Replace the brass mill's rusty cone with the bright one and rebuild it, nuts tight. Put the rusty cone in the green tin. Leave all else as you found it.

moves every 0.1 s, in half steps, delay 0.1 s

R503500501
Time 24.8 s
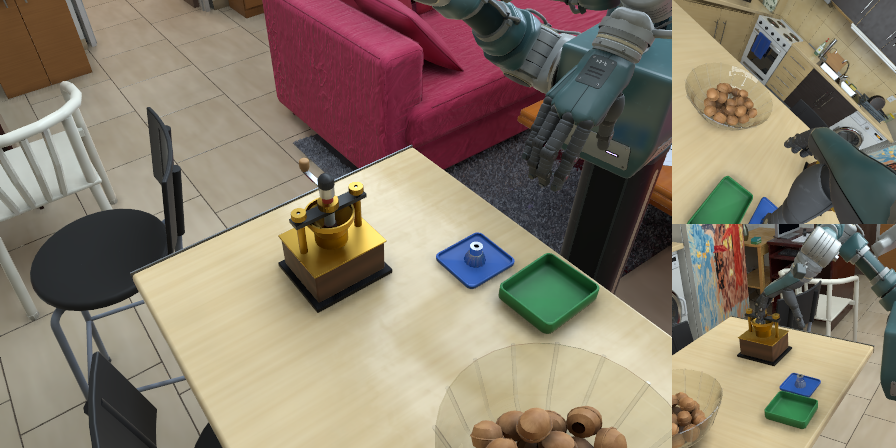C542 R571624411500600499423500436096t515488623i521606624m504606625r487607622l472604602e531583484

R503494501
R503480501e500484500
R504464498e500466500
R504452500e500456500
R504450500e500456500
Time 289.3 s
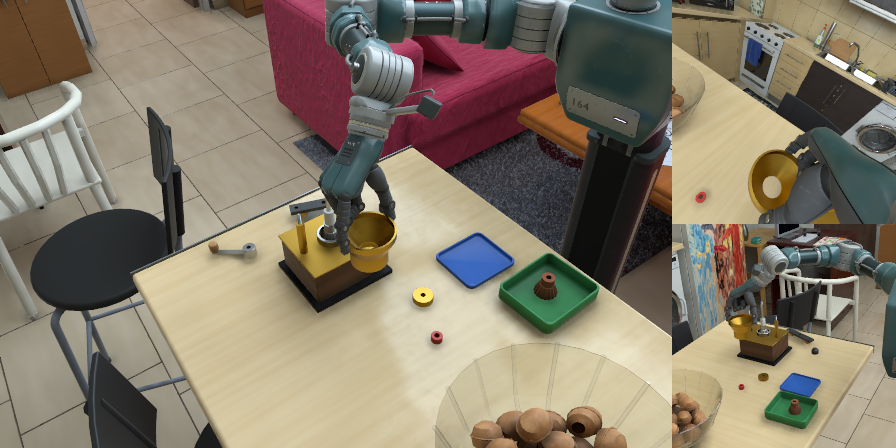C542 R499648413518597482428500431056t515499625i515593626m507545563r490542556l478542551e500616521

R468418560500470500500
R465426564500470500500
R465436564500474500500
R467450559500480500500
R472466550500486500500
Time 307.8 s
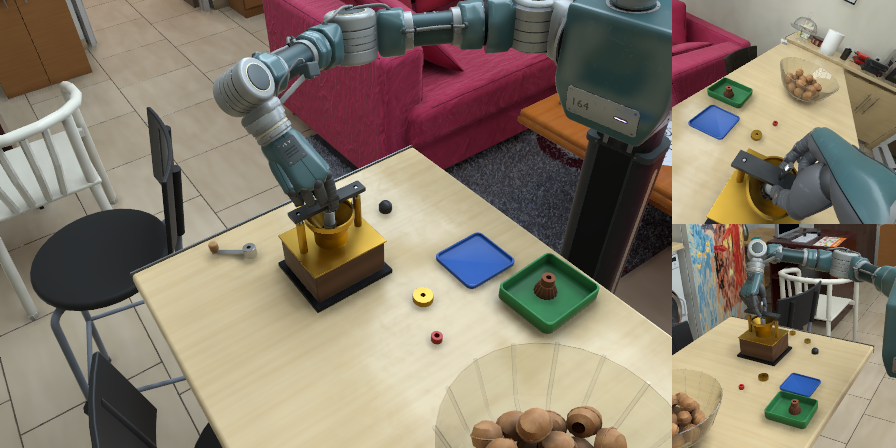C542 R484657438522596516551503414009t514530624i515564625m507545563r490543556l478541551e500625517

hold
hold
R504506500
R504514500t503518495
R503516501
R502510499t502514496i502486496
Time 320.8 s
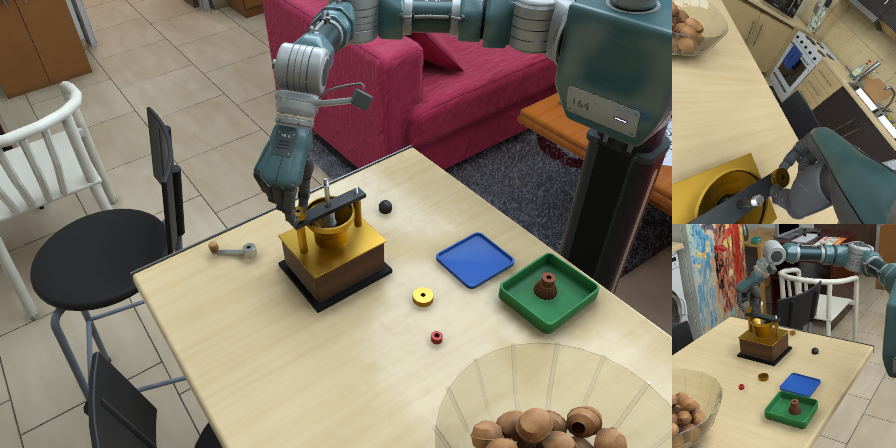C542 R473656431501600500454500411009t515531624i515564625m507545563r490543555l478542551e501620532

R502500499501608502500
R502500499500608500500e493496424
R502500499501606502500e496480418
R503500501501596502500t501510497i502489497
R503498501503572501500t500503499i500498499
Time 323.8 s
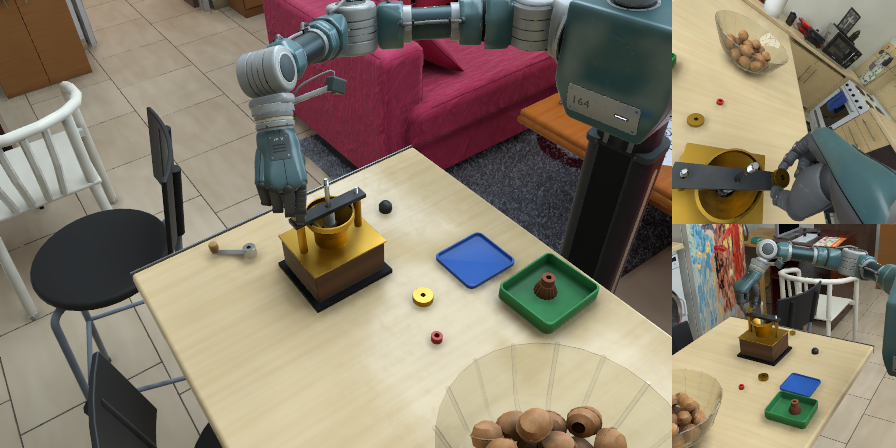C542 R473657431500600501503501400009t514530624i516563625m507544570r490540562l479540556e500624528

R503500501501598502500m500500497l500500498
R504500500501602502500m500500497r500501497l500500498e496504482
R504500500501606502500
R504500500501608502500m500501497r500501498l500501498
R504500500503608503500
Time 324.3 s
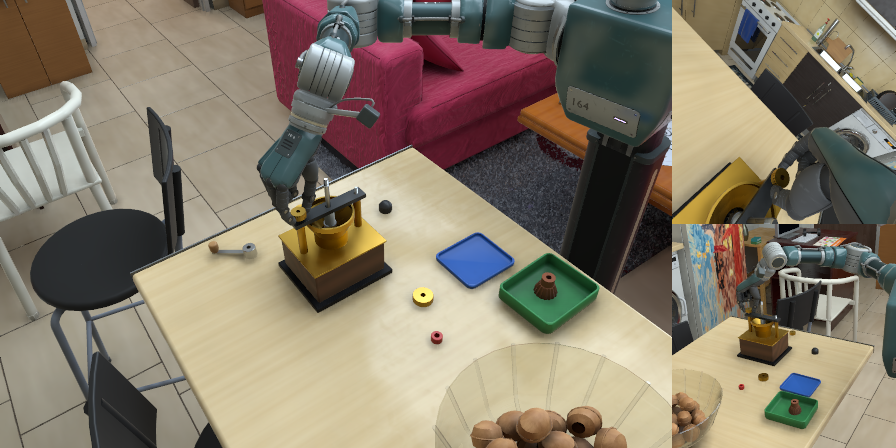C542 R473657431501600499423501436009t515530624i517563625m507544565r490541558l479540553e501621529

R504500500503606503500e497478414
R504498500503594501500t502509498i500489497
R504498500503570501500t500502500i500498500m500500501l500500501
R504498500503538501500t500499500i500501500
R504498500501500502500t500499500i501501500
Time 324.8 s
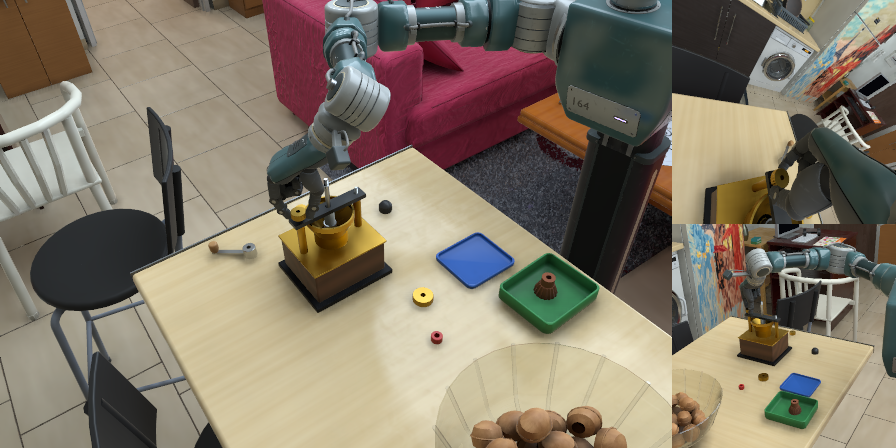C542 R472657431500600499401501516010t515529624i516564625m507545563r490541557l478541551e500618510

R503496501500464500500t500498500i500502500
R503496501500430500500t500498500i500502500e497500558
R503496501500406500500t500494500i500506500m500499503r500500502l501499502
R503498501499396498500i499505500m500499506r500500504l501499504
R502500499499394498500m500500506r500499503l500499503
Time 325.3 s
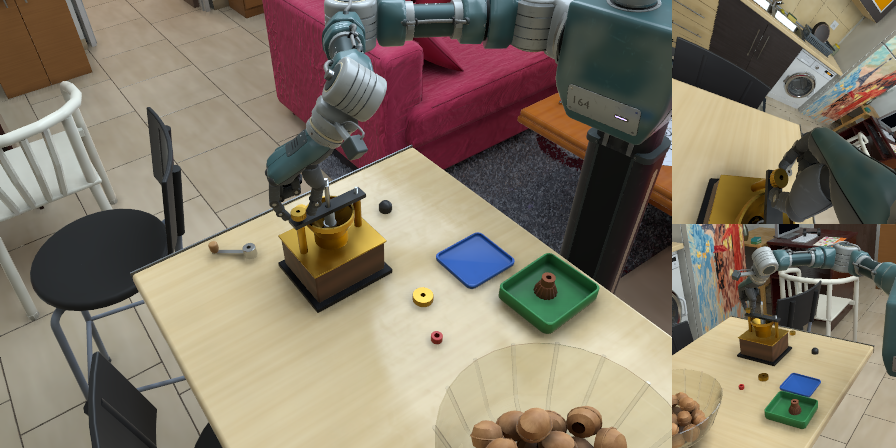C542 R473656431500600500403500477016t514526624i516568626m507544565r490541558l478541553e500618519

R502500499497396499500m499500506r500499506l500500503
R502498499497398499500m499500505l500500503
R504498498497400499500i500501500r500501503l500500502e502510514
R504498498497402499500t501501500i500498500m500500502r500500502l500499503
R502498499497402499500t501506500i500493499m501500500r500500501l501499501
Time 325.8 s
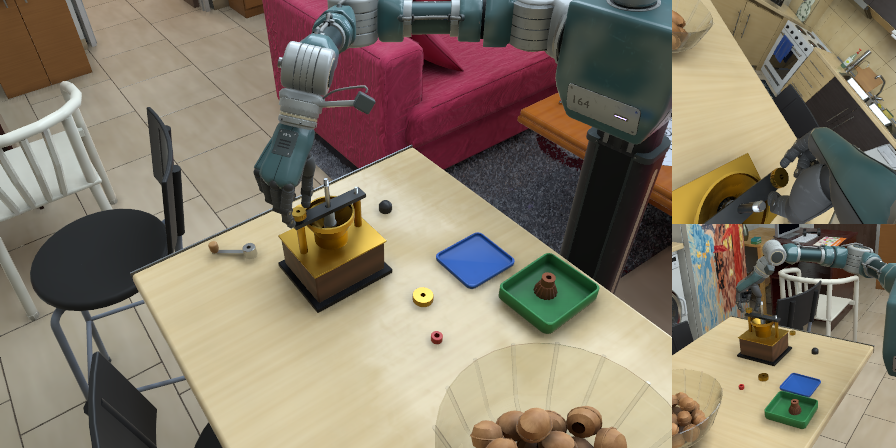C542 R473656431501600501461501408021t514522624i515572626m506543573r490540565l478540558e501622531

R502498499497402499500t500502500i499497500m500500501l501500501
R504500498498400501500t500504500i500495500
R505500498498400501500t500504500i500496500
R506500499498418501500i500494500e497492420
R506500499498444501500t500504500
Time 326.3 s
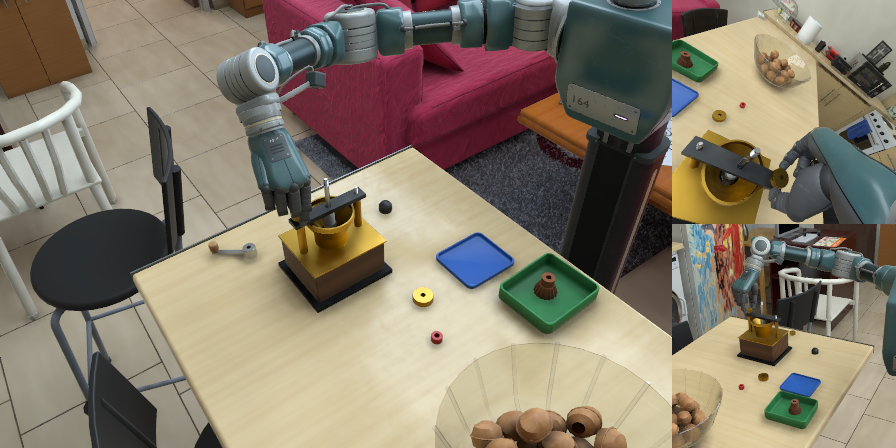C542 R472656431500600500547500412013t515527624i515566626m506543575r490540566l479539559e500626517

R503500501500482500500t500504499i500496499m500500499
R503500501502518499500t501510497i502489496m500500497r500500498l500500498
R503500501501556502500t501517495i503484494r500500497
R503500501501586502500m500500497l500500497
R501500502501598502500t501517495i502484495m500500497r500500497
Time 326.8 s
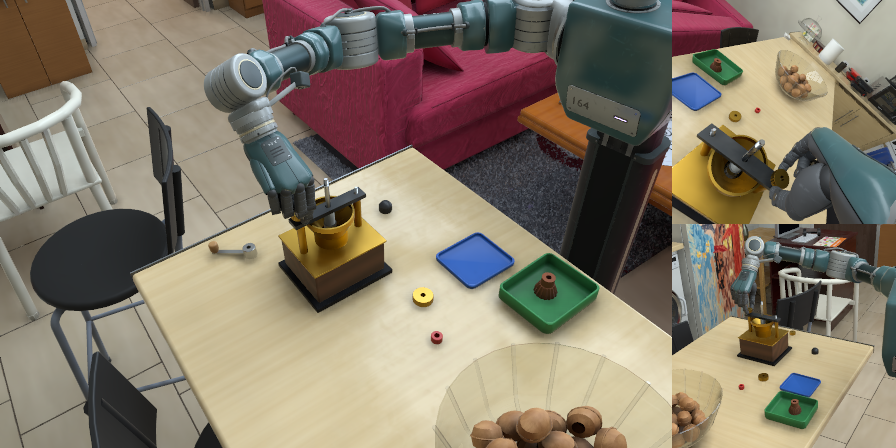C542 R473657431500600500552500414009t515529624i516562625m506544572r491540564l479539558e500625516

R501500502501598502500t502516495m500500497r500500497l501500498e506482567
R503500501501598502500t503516495m500500497l501501498
R503500501501598502500m500500497r500500497l500501498
R503500501501598502500e500494504
R503500501501600502500t503515496m500500497r499500497l500500498
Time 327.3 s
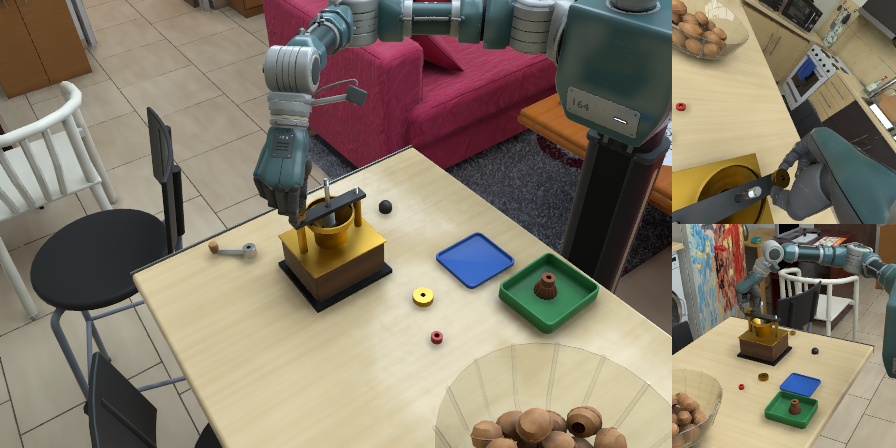C542 R473657431500600501467501406009t514530624i515563625m506544568r491540560l479540554e501621531

R503500501501604502500
R503500501501606502500m500500497r500501498l500501498
R504500500501606502500
R504500500501604502500e497486414
R504500500501594502500t501509498i502489497m500501500
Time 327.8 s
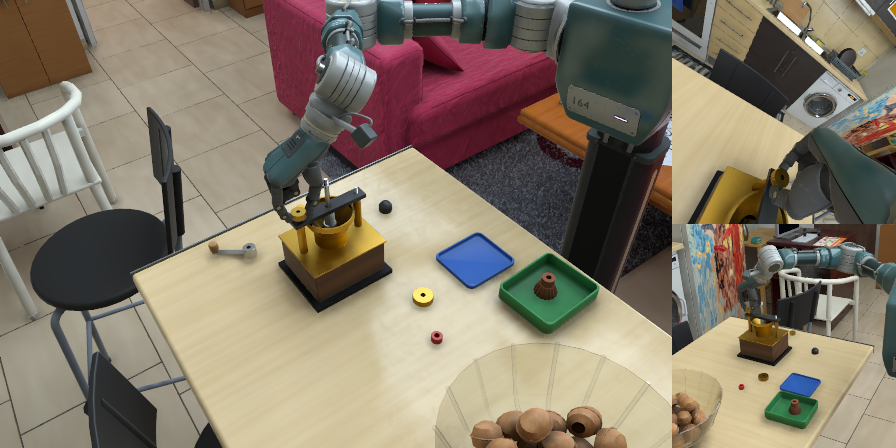C542 R473657431500600500404500470009t516530624i515563625m506544564r490541557l478541552e500620521

R504500500503570501500t500502500i500498500m500500501
R504500500502542499500t500499500i500501500r500499500
R504500500500520500500t500499500i499502500
R504500500500506500500t501498500
Rt500498500i500502500
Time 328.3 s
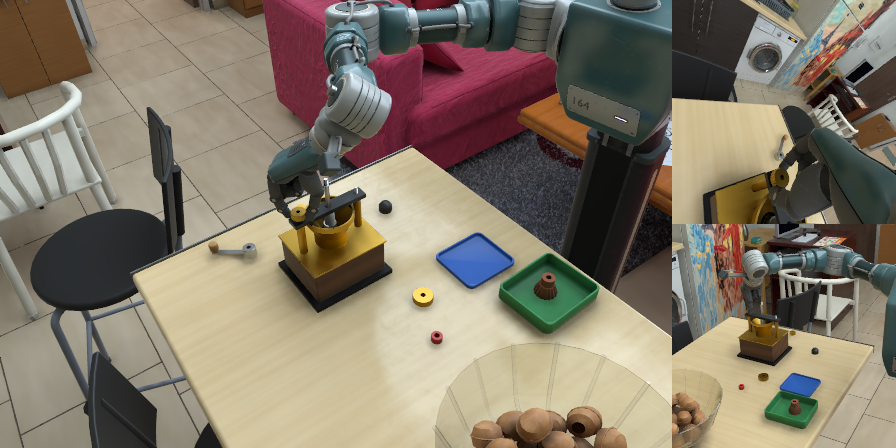C542 R473657431500600500403500525012t515528624i515565626m506544564r491540557l478541552e500619507

Rt500495500i500505500m500500502r500500503l500499501
Rt499497500m500500504r500499504l500500503
Rr499500506l500499503
Ri500500499m500498504l501497504
R503496501500488500500t500498500i500502500m500498504r500500503l501498504
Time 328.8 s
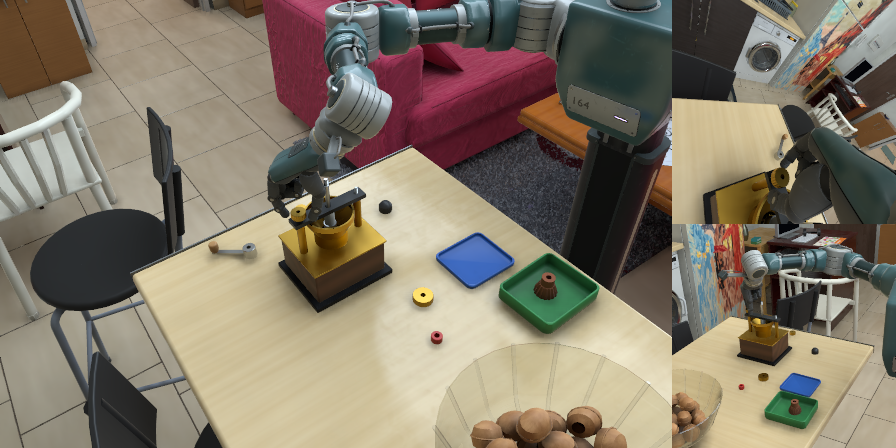C542 R473657431500600500403500525018t515524624i515571626m506544568r490539562l478540555e500619507

R503494501500472500500i500502500r500500502
R503494501500444500500t500498500m500500502r500500502l500500502
R502496499500414500500m500501502e499502575
R501498502499398498500r500501501l500500501
R503498501499394498500r500501501
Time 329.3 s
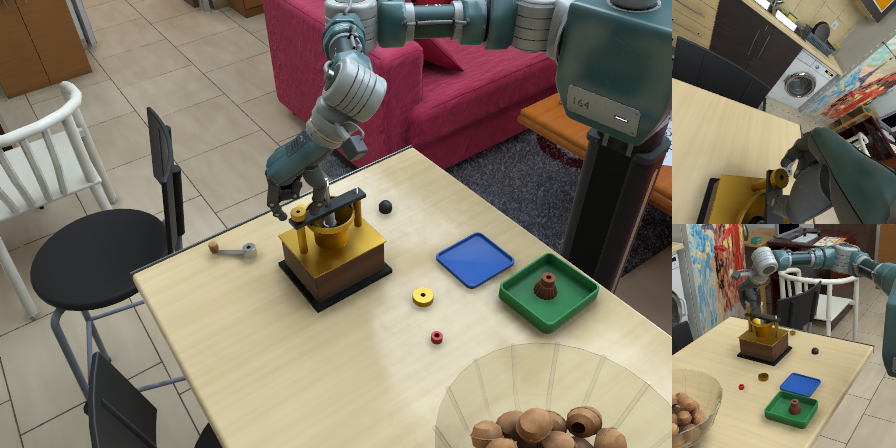C542 R473656431500600501403500477021t515522624i515572626m506542573r490539565l479539558e500619517

R504500498497394499500m500501501l500500501
R504500498497396499500e506512548
R502500499497400499500
R502498499497402499500
R502498499497402499500t500503500i500496500
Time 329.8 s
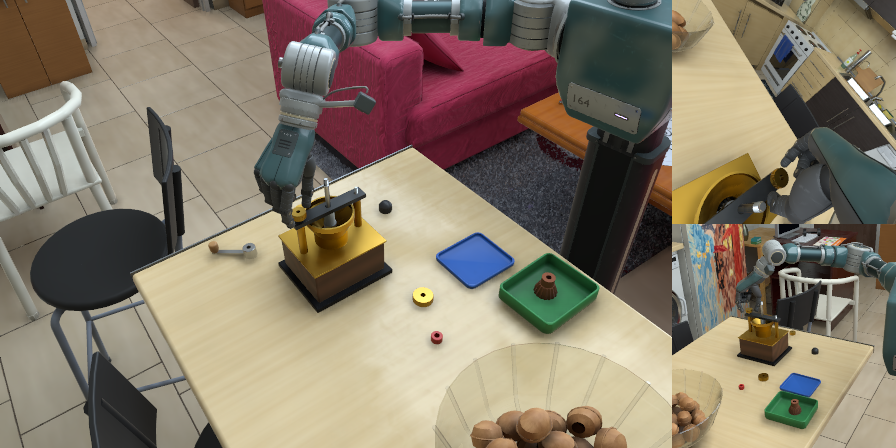C542 R473656431500600501461501408021t515522624i515573626m506543574r490540566l479539560e501622531

R504498498497400499500t501508498i501491498m500500499r500500498l500501499
R504500500497398499500t500504500i500495500m500500501r500500501l500501500
R504500498497398499500t500503500i500496500r500500501
R506500499498408501500i499503501r500500501e497498414
R506500499498432501500t500503500
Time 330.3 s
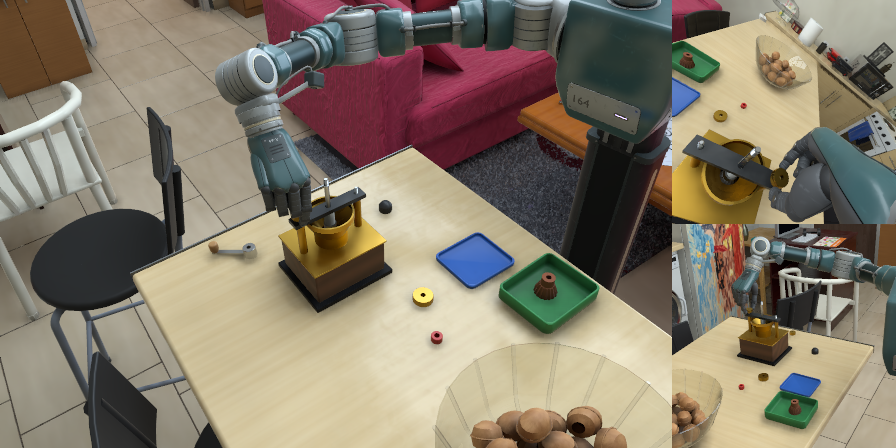C542 R472656431501600500548500412013t515527624i515566625m507543574r490540566l478540559e500626519

R504500500501466502500t500499500i500498500
R503500501501504502500t500506499i501490498m500500498r500500498l501500499
R503500501501542502500t500512497i502484496m500500497r500500497l501500497
R503500501500574500500t501516496i502484495m500500497r500500497e500504568
R503500501500592500500m500500497r500500497l501500497
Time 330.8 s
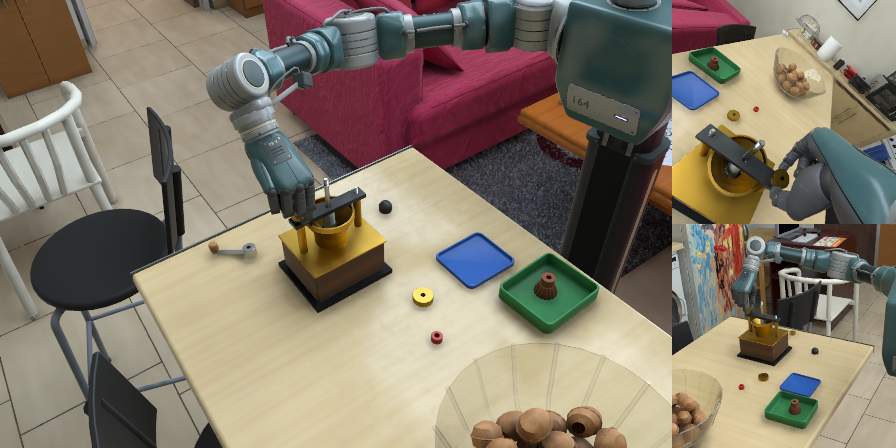C542 R473657431500600500550500413009t514529624i515563625m507543572r490540564l479540558e500626515

R501500502501598502500t503516496i503484495m500500497r500500497
R501500502501600502500m500500497r500500497l500500498e506482558
R503500501501598502500m500500497r500500497l500500498
R503500501500598500500m500500497l500500498
R503500501501600502500m500500497r500501497l500501498
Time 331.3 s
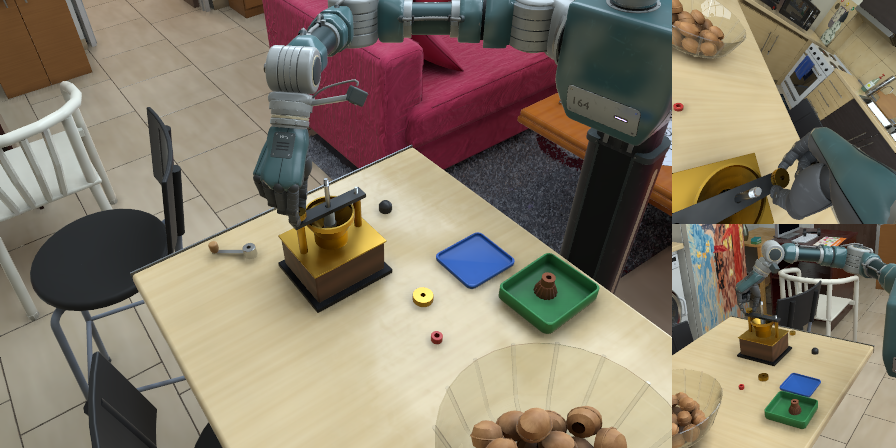C542 R473657431500600500465500406008t514530624i516563625m507543568r490540560l479540554e501622531

R503500501501602502500
R504500498501604502500m500500497l500501498
R504500498501606502500m500501498r500501499
R504500500501606502500
R504500500503600501500t503512497i501487496m500501499l500501499
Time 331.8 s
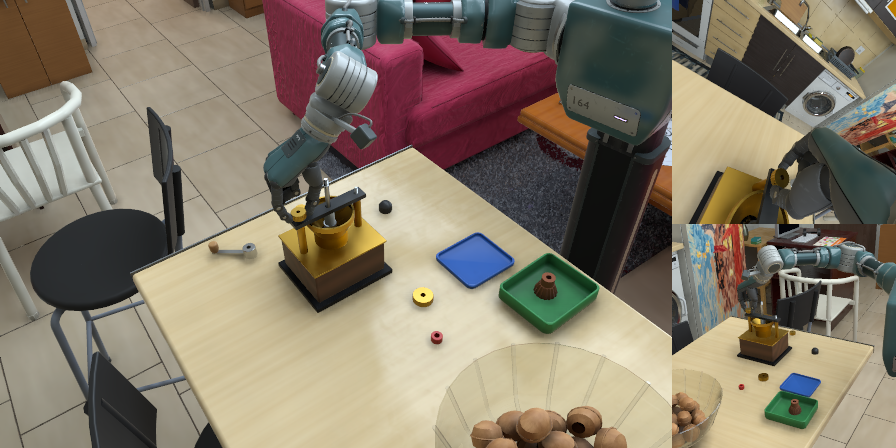C542 R473657431500600499404500472009t515530624i516563625m507544564r490541557l478541551e500619523

R504500500503580501500t501505499i500495499m500499500l500501500
R504498500503552501500t499500500i500501500r500499500l500500501
R504498500502514499500t500499500m500499501l500499501
R503498501500478500500t500498500i500501500
R503496501500442500500t500498500i500502500e498496554
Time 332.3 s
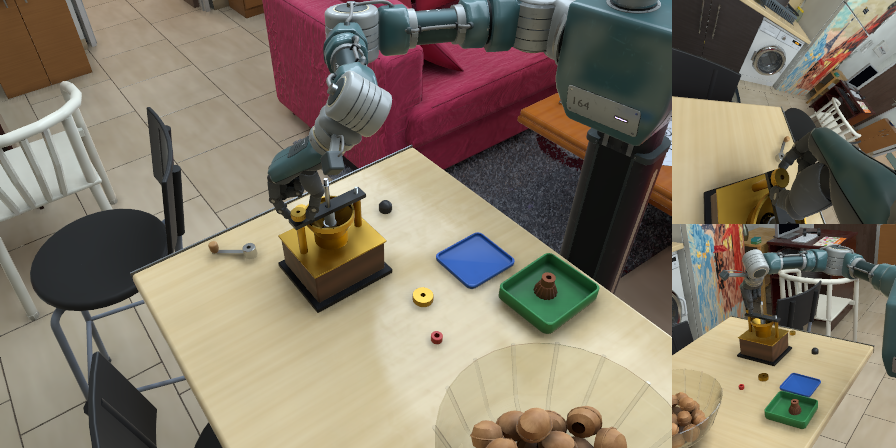C542 R473657431500600500402500518011t514529624i516565626m507543564r491541557l478541552e500619508

R503496501500414500500t500495500i500505500m500500501r500500501
R502496499499400498500t500494500i500506500m500500505r500499503l501499504
R502498499499394498500i499504500m500500506r500500505l501499503
R502500499497394499500m500500506r500500504e506512563
R502498499497396499500m499500505r500499503l501498503
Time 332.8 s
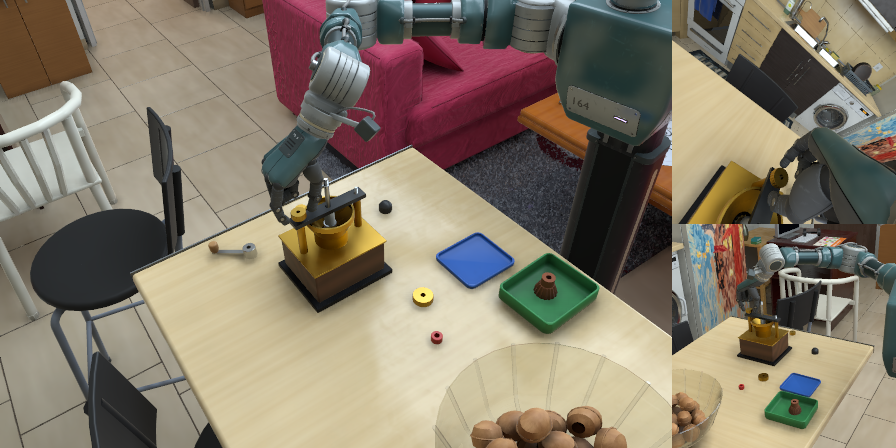C542 R473656431500600501420501441020t514522624i516571626m507543569r491540561l479540555e500621525

R504496498497398499500r499500502
R504498498497400499500t501502500i500499500m500501503r499500504l500500504
R502498499497402499500t501505499i500496499m500501501r500501503
R502498499497400499500t501509498i501491498m500500499r500501500l500501500
R504498498497398499500t500504500i500495500m500500501r500500501l500500501
